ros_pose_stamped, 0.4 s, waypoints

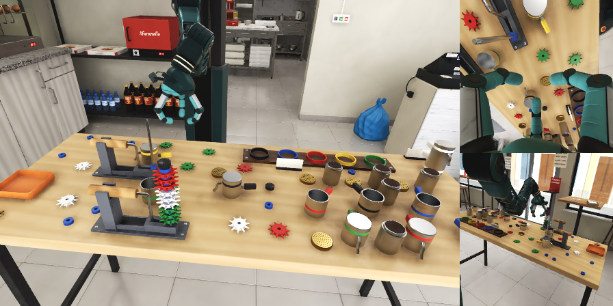R 593 195 187, 0 -1 -100, -77 64 -1, 50, tips 0 -33 138, 29 17 138, -29 17 138. Base. Camera 1271 542 521, -83 -23 -51, -28 96 3
pose: {position: {x: 0.5930, y: 0.1950, z: 0.1875}, orientation: {x: 0.426, y: -0.905, z: 0.004, w: 0.002}}
gripper: {position: 0.0498}
thumb: {thumb_x: 0.0000, thumb_y: -0.0333, thumb_z: 0.1375}
index: {index_x: 0.0286, index_y: 0.0165, index_z: 0.1380}
middle: {middle_x: -0.0288, middle_y: 0.0166, middle_z: 0.1381}
base: {forward: 0.0000, left: 0.0000, turn_left: 0.000}

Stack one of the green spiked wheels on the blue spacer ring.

pose: {position: {x: 0.5733, y: 0.1917, z: 0.0306}, orientation: {x: 0.598, y: -0.801, z: 0.000, w: 0.000}}
gripper: {position: 0.0496}
thumb: {thumb_x: 0.0000, thumb_y: -0.0325, thumb_z: 0.1370}
index: {index_x: 0.0286, index_y: 0.0170, index_z: 0.1376}
middle: {middle_x: -0.0290, middle_y: 0.0167, middle_z: 0.1377}
